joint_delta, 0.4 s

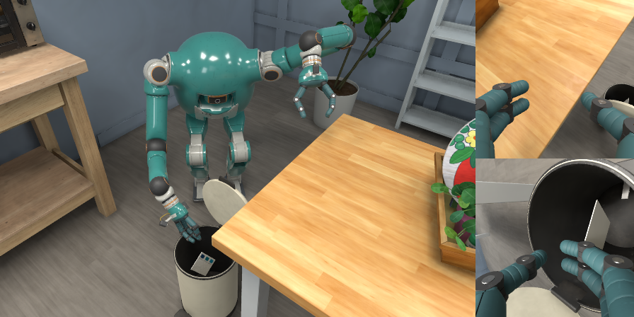R joints 61 16 7 86 -142 68 -39, 676 -120 407, 50 51 -70, -49 -50 -71, 15, tips 0 -17 145, 12 14 146, -12 15 146. L joints 20 124 50 110 -90 68 -51, 615 288 885, 72 -3 -69, -17 -98 -14, 59, tips 0 39 145, 12 -37 147, -12 -37 147. Torso joints 137. Camera 1533 -65 1468, -77 9 -63, 11 99 1

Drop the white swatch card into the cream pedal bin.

R511514503567497566548550t500476500i500527500m500526500 Lt500500500i500500500
